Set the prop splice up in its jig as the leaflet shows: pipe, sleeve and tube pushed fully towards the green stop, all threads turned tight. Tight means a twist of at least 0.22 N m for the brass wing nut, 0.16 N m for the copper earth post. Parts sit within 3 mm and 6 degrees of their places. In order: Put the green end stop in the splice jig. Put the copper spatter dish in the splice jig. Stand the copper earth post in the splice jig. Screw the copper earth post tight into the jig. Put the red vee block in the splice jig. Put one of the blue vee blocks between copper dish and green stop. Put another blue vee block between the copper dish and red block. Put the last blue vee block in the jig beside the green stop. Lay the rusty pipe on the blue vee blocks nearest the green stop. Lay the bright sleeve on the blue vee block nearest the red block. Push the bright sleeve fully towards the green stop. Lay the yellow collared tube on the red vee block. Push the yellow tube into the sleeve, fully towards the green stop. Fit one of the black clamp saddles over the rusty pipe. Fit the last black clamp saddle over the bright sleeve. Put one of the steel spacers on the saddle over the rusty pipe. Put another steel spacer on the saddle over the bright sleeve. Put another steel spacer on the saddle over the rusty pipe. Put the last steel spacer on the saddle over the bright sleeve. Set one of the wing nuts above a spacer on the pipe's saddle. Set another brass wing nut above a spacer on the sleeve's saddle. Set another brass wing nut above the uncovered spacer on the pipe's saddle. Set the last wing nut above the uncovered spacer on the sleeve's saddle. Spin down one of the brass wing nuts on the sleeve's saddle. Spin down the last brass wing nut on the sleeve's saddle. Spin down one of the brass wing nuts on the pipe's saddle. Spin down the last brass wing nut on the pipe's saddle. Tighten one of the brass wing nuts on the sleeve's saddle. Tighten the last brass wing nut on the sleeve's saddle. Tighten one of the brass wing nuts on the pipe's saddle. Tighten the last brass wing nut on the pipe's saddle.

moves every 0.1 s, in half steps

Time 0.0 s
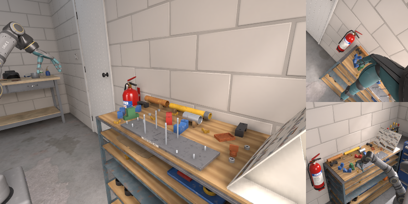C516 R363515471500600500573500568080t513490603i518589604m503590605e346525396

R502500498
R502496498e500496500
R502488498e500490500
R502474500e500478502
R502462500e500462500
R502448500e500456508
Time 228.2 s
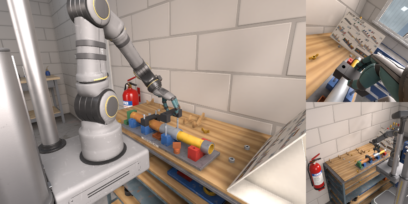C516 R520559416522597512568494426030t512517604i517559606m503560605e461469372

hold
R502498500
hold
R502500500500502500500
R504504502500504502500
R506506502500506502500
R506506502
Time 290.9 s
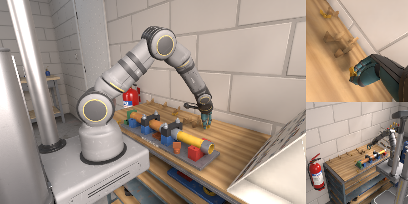C516 R565589441500600500560500580011t512527605i518551606m503549605e506491381

R474438503500516500500
R464416506500522500500
R450400508500530500500
R437396509500534502500
R421406512500540502500
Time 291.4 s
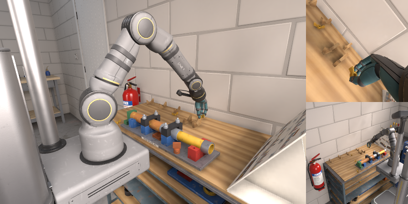C516 R557573442499600500572500569011t512527605i518551606m503549605e489479386

R411420514500546502500e371454514
R401442515502550500500e384466500
R397460513502552500500e404476487
R391478515502552500500
R385488517502556500500
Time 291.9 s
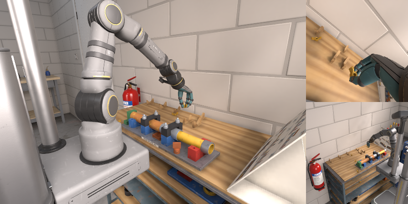C516 R537561445498600502591501541011t512527605i518551606m503549605e466472386

R379494518500558498500
R375496518500560498500
R377500518500558498500
R381504516500556498500
R401512513500546498500
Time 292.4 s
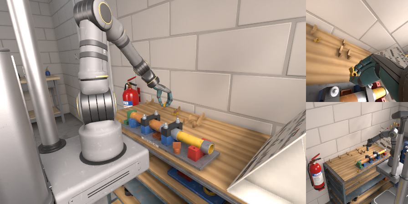C516 R511560449500600504600500501011t512527605i518551606m503549605e459471384

R434524509500530500500
R466528504500516500500
hold
hold
hold
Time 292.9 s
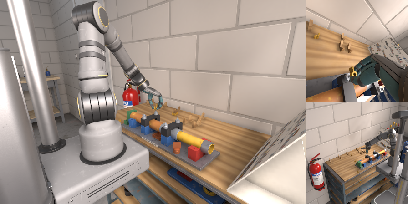C516 R503564450501600504599499487011t512527605i518551606m503549605e455472389

R502500500
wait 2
R502500500500500498500
R504502500500500496500
R504504500500500494500
R504506498
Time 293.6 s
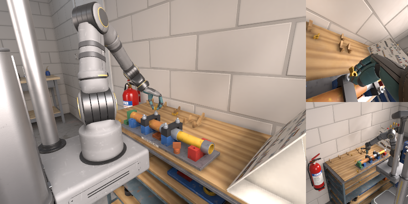C516 R503565450503600504599498487011t512527605i518551606m503549605e455472389

R502508498
R502508498
R502508498
R502508498
R502508498
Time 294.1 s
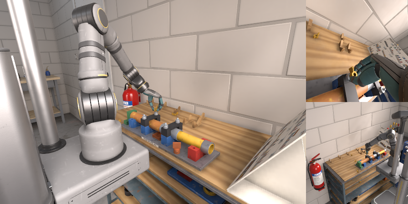C516 R503567450504600504599497487011t512527605i518551606m503549605e454473390

R502508500500502500500
R502506500500514500500
R502504500500530500500t504516495m500497499
R502502500500552500500
R502502500500572500500
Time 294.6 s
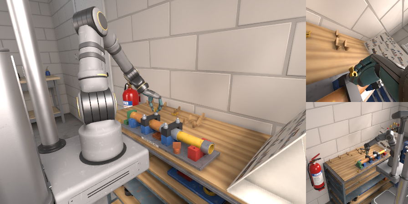C516 R503568450505600503595496469011t512527605i518551606m503549605e453474394

R502502502500586500500
R502502502500590500500
R502502502500578500500
R502502500500560500500
R502502500500538500500
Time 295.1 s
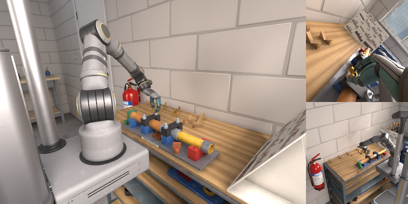C516 R503568450506600501568496427011t511527605i518551606m503550605e451481407

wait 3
Rt504513496i499490496
Rt502505499i500496499m500499500
Rt500499500i500501500m500501500
Rt500499500i500501500
Rt500498500i500502500m500502500
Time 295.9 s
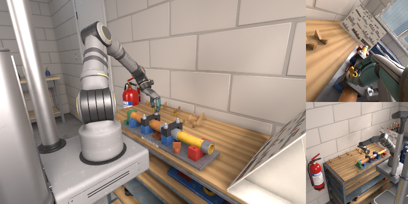C516 R503568450506600500561496421014t511525605i518552606m503551605e452483409

Rt500498500i500502500m500503500
Rt501495500i500506500m500506500
hold
Rt501498500i500503499
Rm501502500
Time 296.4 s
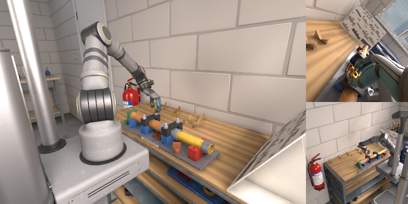C516 R503568450506600500561496421024t512521605i518558606m503557605e452483409

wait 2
Rt501500500
hold
R502496500
R502482500
R506464504500494502500t500498500i500502500m500502500
R515456519500476502500t500495500i500505500m500505500
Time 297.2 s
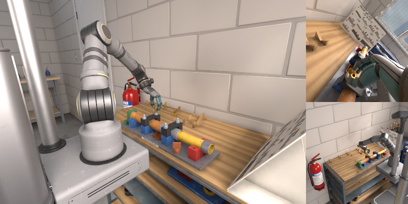C516 R503565451506600500563496422026t513520605i518558605m504559605e452482408

R526458539500456502500
R533472554500438502500
R537484562500430502500
R537496564500426502500
R533504564498426502500
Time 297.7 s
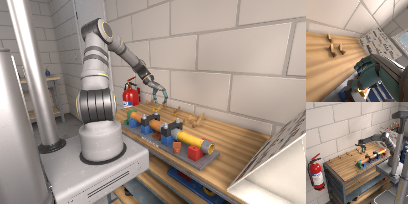C516 R510560462504600501590497457034t513516605i518562605m504563605e454480406

R525512563498426502500
R515518561500426502500
R503528560500426502500
R491536556500426502500
R477548555500426502500
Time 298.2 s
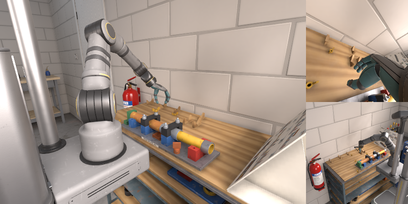C516 R511565475501600501600498508034t513516605i518562605m504563605e456481407

R465554554500426502500
R457560552498426502500
R453564552498426502500
R454570550498428502500
R458572548500430502500
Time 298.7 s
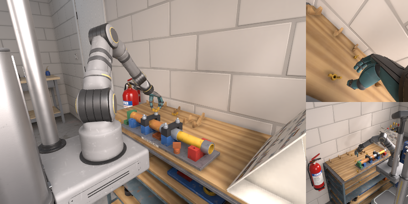C516 R502578486501600499582500557034t513516605i518562605m504563605e458484410

R468568535500448502500
R481560521500466502500
R492540508
R496522502
hold
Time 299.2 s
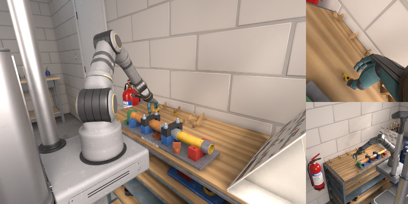C516 R499587490500600499570501572034t513516605i518562605m504563605e459488416

hold
hold
R502508498502500500500
R502518498
R502530498
R502536498
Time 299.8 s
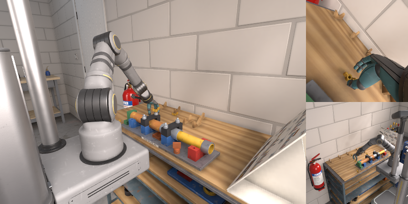C516 R499590490500600500569500572034t513516605i518562605m504563605e458490417

R502532498
R502526498
R502516500
R502508500
hold
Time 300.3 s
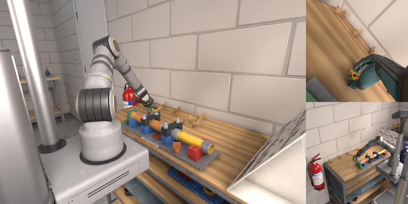C516 R499595490500600500570500572034t513516605i518562605m504563605e456493420

Rt500505500i500497500m500497500
Rt500507500i500495500m500495500
Rm500495500
Rt500506500i500495500m500495500
Rt500505500i500495500m500495500
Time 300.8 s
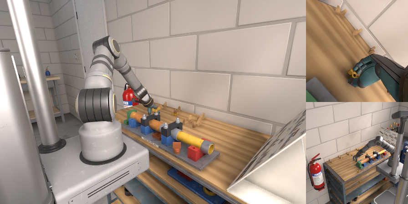C516 R499595490500600500569500572022t513522605i518557605m504557605e456493420

Rt500505500i500495500m500495500
Rt500506500i500495500m500494500
Rt500507499i500495500m500494500
Rt500504499i500495500m500494500
Rt500506498i499498499m500499499
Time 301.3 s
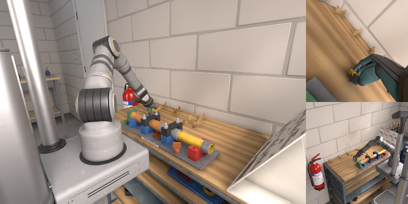C516 R499595490500600500570500572013t513526605i518552606m504551606e456493420

Rt501511497i499495498m500498498
Rt501516495i499493497m500496497
R502498498t501516495i500492497
R502486498t501511497i500494498m500496499
R502474498
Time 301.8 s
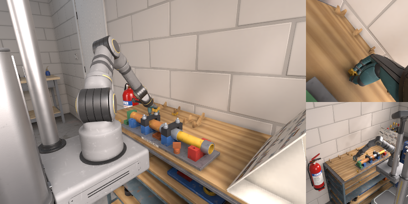C516 R499595490500600500570500572011t513528605i518551605m503551605e456493420

R502464500m500496498
R502464500
R502474498
hold
hold
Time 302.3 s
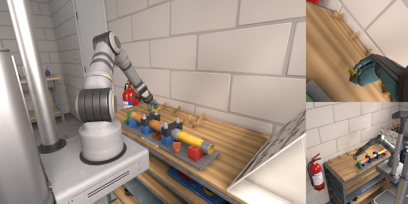C516 R499589490500600500569500572011t513528605i518551605m503551605e458489417

hold
R500498500
hold
R506494494500504500500
R517486483500510500500
R532470463502522500500
R551452444502536502500
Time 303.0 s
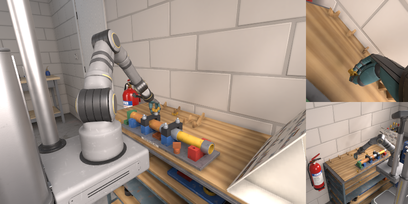C516 R502586487500600500574500567011t513528605i518551605m503551605e458488415

R563438429502546502500
R574430419500554502500
R578428414500556500500t500512496i499493498
R580426412498558500500t500513496
R579428406498560502500t501514495i499491497m501495498
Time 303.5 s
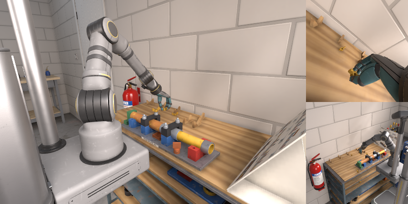C516 R517572470499600501594500534011t512528605i518551605m503551605e459480405

R573430401500562502500
R563438391500564502500
R550450380500566500500
R534464371498568500500
R518480365498570500500
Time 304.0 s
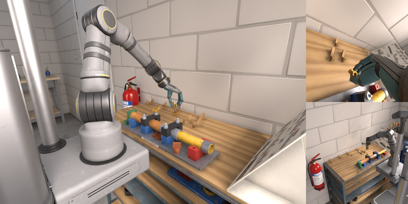C516 R527561447499600502599501489010t512528604i518551605m504551605e460474394

R506492364500568500500
R500500368500564500500
R497512392500552502500
R497526428498534502500
R500528462498518500500
